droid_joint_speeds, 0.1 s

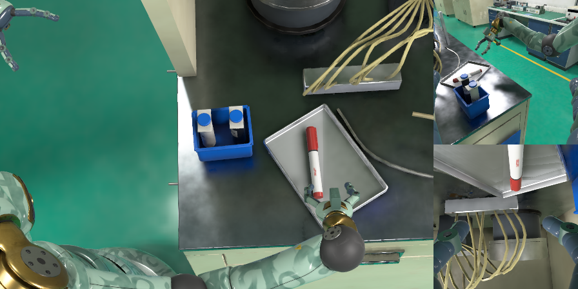R joints 30 26 24 74 -124 93 26, 465 -331 106, 54 53 -66, -70 71 0, 49, tips 0 -30 96, 0 30 97. L joints 13 23 21 129 -67 90 -129, 287 130 300, 13 -99 -7, -99 -12 -7, 83, tips 0 50 96, 0 -49 97. Torso joints 539. Camera 131 -513 1260, 21 30 -93, 68 -72 -8

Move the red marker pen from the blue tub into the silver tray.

[-0.01, 0.05, 0.14, 0.10, 0.17, 0.11, 0.05, 0.40, 0.000, 0.000, 0.000, 0.000, 0.000, 0.000, 0.00, 0.00, 0.00, 0.00, 0.00, 0.00, 0.00, 0.00, 0.000, 0.000, 0.000, 0.000, 0.000, 0.000, 0.000]
